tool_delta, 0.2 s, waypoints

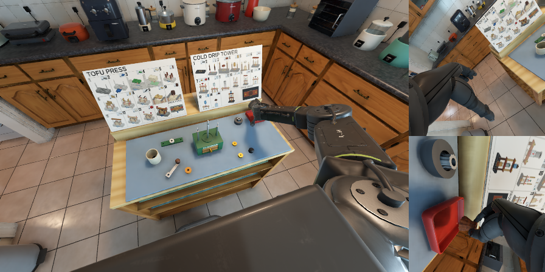R 324 595 629, 65 64 42, -54 0 84, 7, tips 12 26 104, 13 53 105, 6 38 52, -9 36 47, -19 36 42. L -546 278 45, 0 100 0, 29 0 -96, 81, tips 13 10 103, 18 -89 104, 3 -89 105, -11 -90 102, -24 -88 86. Base. Head -17 54. Camera 1464, 0 81 58, 100 0 0

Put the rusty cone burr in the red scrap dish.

R533498526500497500493t501517494i503486495m500500500r501499501l500500500 L500500500500500500500 B500500500 E501500
